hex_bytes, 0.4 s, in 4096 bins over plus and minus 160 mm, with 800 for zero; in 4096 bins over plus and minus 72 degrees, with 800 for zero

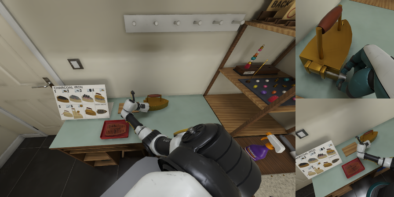R -29 688 561, -3 87 49, 100 0 6, 5, tips 15 33 124, 15 61 126, 6 45 63, -10 43 57, -22 42 51. Base. Camera 762, 0 72 70, 100 0 0

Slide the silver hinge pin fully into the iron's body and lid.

800800800800800800E817F777181C7F1899820800800800800800800800800800800800800
